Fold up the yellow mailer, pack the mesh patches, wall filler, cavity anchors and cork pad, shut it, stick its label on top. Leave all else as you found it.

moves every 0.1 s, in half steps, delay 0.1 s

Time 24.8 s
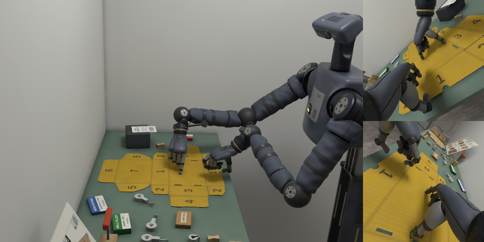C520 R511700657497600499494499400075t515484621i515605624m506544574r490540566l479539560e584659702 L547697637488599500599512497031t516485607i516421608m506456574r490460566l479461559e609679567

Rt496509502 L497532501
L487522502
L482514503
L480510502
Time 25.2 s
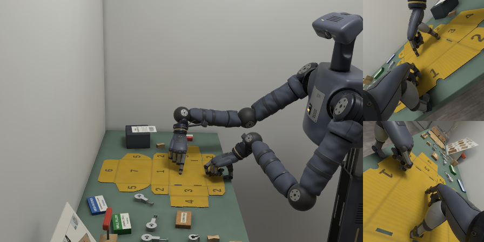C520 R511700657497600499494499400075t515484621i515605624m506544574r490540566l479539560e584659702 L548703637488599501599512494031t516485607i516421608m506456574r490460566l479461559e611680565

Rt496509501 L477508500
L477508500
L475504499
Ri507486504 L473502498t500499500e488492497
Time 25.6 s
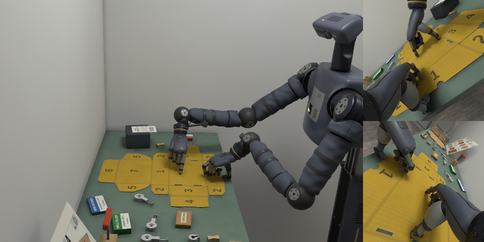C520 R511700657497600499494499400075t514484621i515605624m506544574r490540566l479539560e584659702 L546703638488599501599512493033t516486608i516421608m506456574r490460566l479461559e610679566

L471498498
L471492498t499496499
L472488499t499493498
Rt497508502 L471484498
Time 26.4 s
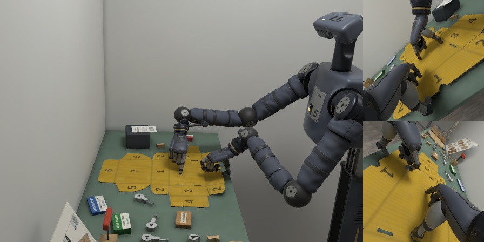C520 R511700657497600499494499400075t513484621i515605624m506544574r490540566l479539560e584659702 L544698637489599501599511493038t517491610i516421608m506456574r490460566l479461559e607677566

Rt500509502 L455474496502484501500t499488494
Rt502509502 L451474496502480501500t500489494
Ri508486504 L448480489499480502500
L444490484498480499500
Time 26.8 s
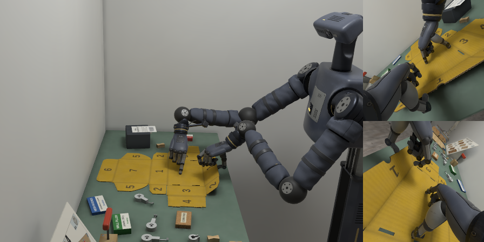C520 R511700657497600499494499400075t512485621i515605624m506544574r490540566l479539560e584659702 L540691637488599500599512502029t514482606i516421608m506456574r490460566l479461559e603676570

Rt503508502 L436498475498482499500t501498498
L431504472498488499500t500501500e474482496
L429510471500494500500t500503501
L430518473t499504501
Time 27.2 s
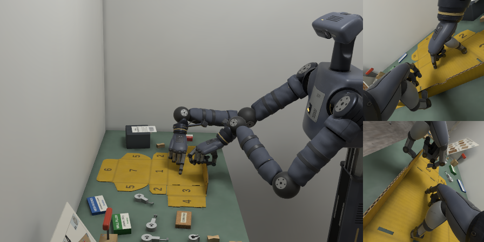C520 R510700657497600499495499400075t514485621i516605624m506544574r490540566l479539560e583659702 L530688633488599498598512513024t516478604i516421608m506456574r490460567l479461559e598673573

Rt502508502 L438528479t499504501
L449530483t499504501
L469522490
L483514497t499503501
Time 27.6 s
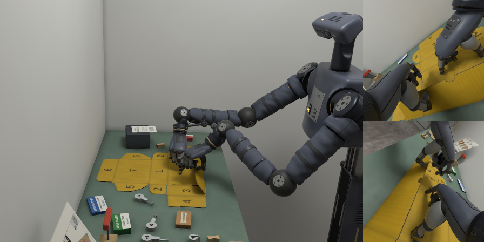C520 R510700657497600499495499400075t514485621i516605624m506544574r490540566l479539560e583659702 L519692628488599498598512514029t516483606i516421608m506456574r490460567l479461559e596670571

Rt502508502
Ri506486504
Rt503508502
L495502501t498504505i499495507
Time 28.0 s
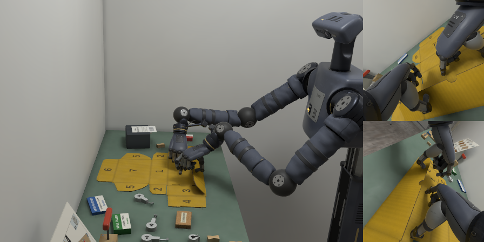C520 R510700657497600499495499400075t514484621i516605624m506544574r490540566l479539560e583659702 L518692628488599498598512514032t515486607i516421608m506456574r490460567l479461559e595670571

L500482507500502500500t498507509i500497507
L510462511500506500500t498507510i500496507
L521450508498510499500t498504507
Rt503508502 L525450497496516500500t501501503
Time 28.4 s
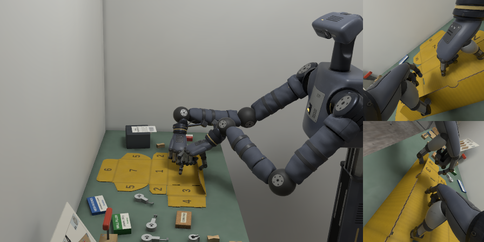C520 R510700657497600499495499400075t514484621i516605624m506544574r490540566l479539560e583659702 L520686629488599498599512511043t512495617i515416616m506456574r490460567l479461559e595670571

L526468485496526500500t501498501e499496455
L525488475495534501500t501497499e508498437
Rt504508502 L525498471493536500500t502497498
Ri505486504 L525498471493538500500t502498498
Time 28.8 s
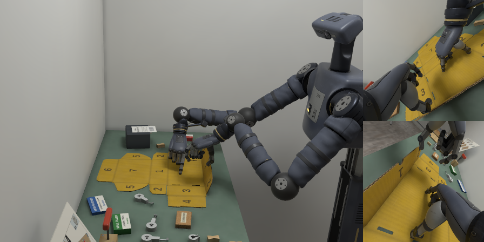C520 R510700657497600499495499400075t514484621i516605624m506544574r490540566l479539560e583659702 L527680625486599497599514491042t513493618i515416617m506456574r490460567l479461559e595669563

L524500472495538501500t501499498
L525504471495536501500
L524508468493536503500
L525512466492536505500
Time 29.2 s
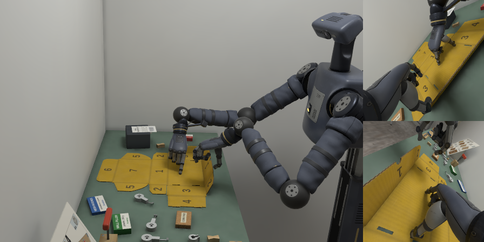C520 R510700657497600499496499400075t514484621i516605624m506544574r490540566l479539560e583659702 L534679618483598496592515464040t515491616i515416617m506456574r490460567l479461559e600668549

L526518465491534506500
L527522463493534507500
L527524463493536507500
L526522462493536507500
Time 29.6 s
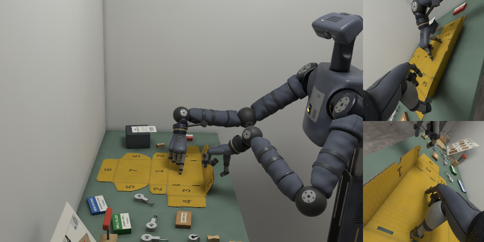C520 R510700657497600499496499400075t514484621i516605624m506544574r490540566l479539560e583659702 L541682610476597496578517440040t515491616i515416617m506456574r490460567l479461559e608665534

Rt504508502 L527522463491534506500
L527522463491534506500
L525530464493534507500
L516542465494530506500
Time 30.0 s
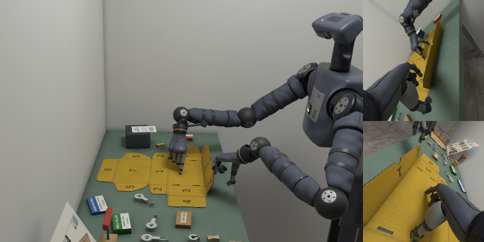C520 R510700657497600499496499400075t514484621i516605624m506544574r490540566l479539560e583659702 L549685602468595497559518421040t515491616i515416617m506456574r490460567l479461559e617657519

Ri504486503 L501562479496518502500
L479570492
L461556495499502497500
Rt505508502i505486504 L445528494499504495500
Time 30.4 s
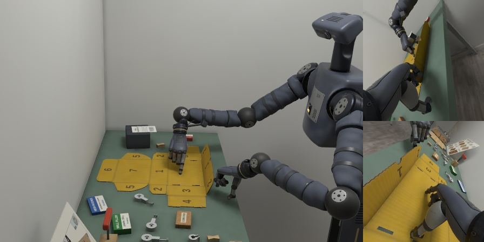C520 R510700657497600499496499400075t514484621i515605623m506544574r490540566l479539560e583659702 L549697598466594499549517415040t515491616i515416617m506456574r490460567l479461559e623654513

L433504494497508493500
L428494498496512491500
L427490509496514484500
L429488520497514477500i499499500
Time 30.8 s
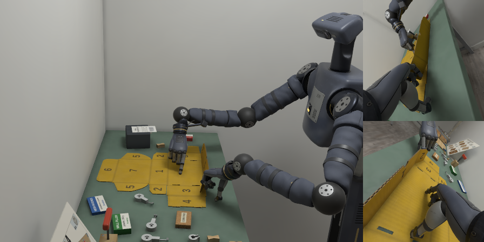C520 R510700657497600499496499400075t514484621i515605624m506544574r490540566l479539560e583659702 L536698597471596499544513411040t515491616i516416617m506456574r490460567l479461559e614652516

L440482533499516471500
L452478544498516468500
Rt505508502 L470474552498514468500i499499499
L488476558498510473500
